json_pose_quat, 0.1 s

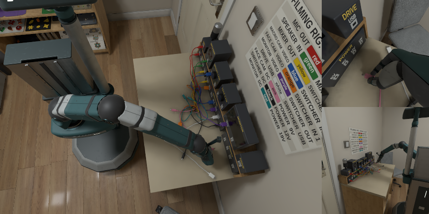R 334 660 47, -43 47 -77, 89 5 -46, 0, tips 14 35 124, 16 56 125, 7 45 63. Base. Camera 432 351 996, -37 10 -92, 17 98 4
{"arm": {"position": [0.334, 0.660, 0.047], "rotation": [0.336, -0.688, -0.644, -0.003], "gripper": 0.000, "thumb": [0.014, 0.035, 0.124], "index": [0.016, 0.056, 0.125], "middle": [0.007, 0.045, 0.063]}, "base": [0.000, 0.000, 0.000]}

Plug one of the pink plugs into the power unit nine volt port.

{"arm": {"thumb": [0.016, 0.046, 0.121], "index": [0.018, 0.045, 0.121], "middle": [0.007, 0.044, 0.063]}}
